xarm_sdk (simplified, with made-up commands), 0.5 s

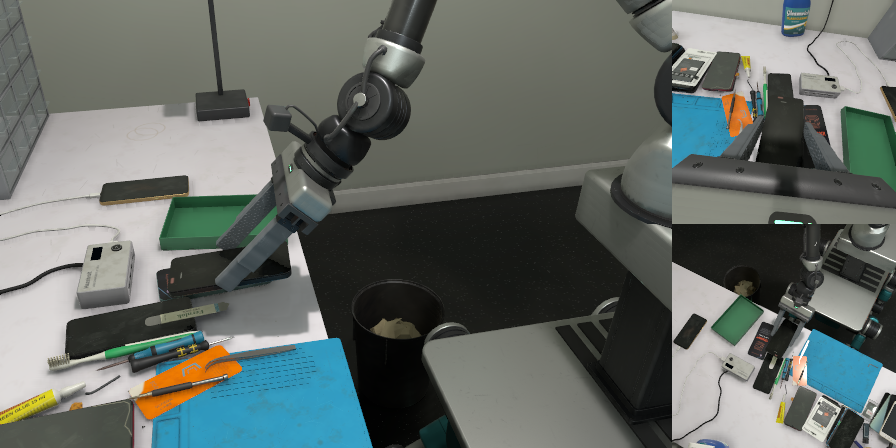R 575 -107 87, 69 -4 -73, -6 -100 0, 74. Camera 571 558 555, -17 -83 -54, -98 21 0
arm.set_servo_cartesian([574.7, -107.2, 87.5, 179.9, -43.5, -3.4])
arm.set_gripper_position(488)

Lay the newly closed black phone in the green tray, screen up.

arm.set_servo_cartesian([571.0, -267.8, 88.0, 180.0, -47.5, -7.2])
arm.set_gripper_position(453)
